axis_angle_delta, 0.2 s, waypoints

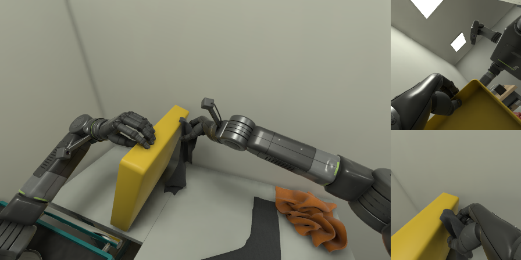R 570 120 254, 8 81 -59, 100 -4 9, 27, tips 15 24 124, 21 66 125, 4 65 125, -12 65 122, -28 90 109. L 405 182 320, -14 -90 -42, 22 39 -90, 0, tips 16 -41 124, 22 -54 124, 4 -52 124, -12 -49 120, -28 -54 109. Base. Head 8 30. Camera 90 14 567, 85 12 -52, 14 -99 0

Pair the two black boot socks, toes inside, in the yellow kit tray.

right position: 0.0 0.0 0.0; gripper: 2.0; thumb: 0.0 0.2 0.0; index: 0.0 -0.4 0.0; middle: 0.0 -0.5 0.0; ring: 0.0 -0.5 0.0; little: 0.0 0.0 0.0
left position: 0.0 0.0 -0.1; rotation: 0.51 0.80 -0.31 0.1; gripper: 0.0; thumb: -0.2 -2.4 -1.1; index: -0.1 1.1 -0.5; middle: 0.1 0.5 -0.3; ring: 0.0 0.2 -0.1; little: 0.0 0.0 0.0
base: 0.0 0.0 0.0
